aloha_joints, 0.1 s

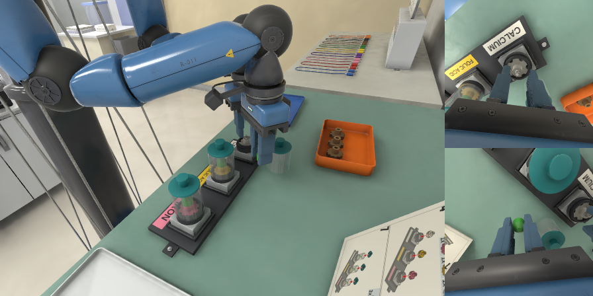R joints -27 16 88 0 -104 -15, 481 -11 111, 0 0 -100, -67 75 1, 20. L joints -18 -1 105 0 -103 -32, 412 110 87, 0 0 -100, 77 64 0, 30. Torso joints 831. Base. Camera 574 -387 403, -35 74 -58, 92 39 -7
[-0.306, -0.020, 1.830, 0.001, -1.806, -0.566, 0.32, -0.469, 0.273, 1.537, 0.006, -1.811, -0.258, 0.21, 0.831, 0.000, 0.000, 0.000]

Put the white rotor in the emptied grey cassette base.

[-0.207, -0.035, 1.896, 0.004, -1.866, -0.665, 0.74, -0.528, 0.272, 1.541, 0.005, -1.814, -0.201, 0.00, 0.831, 0.000, 0.000, 0.000]
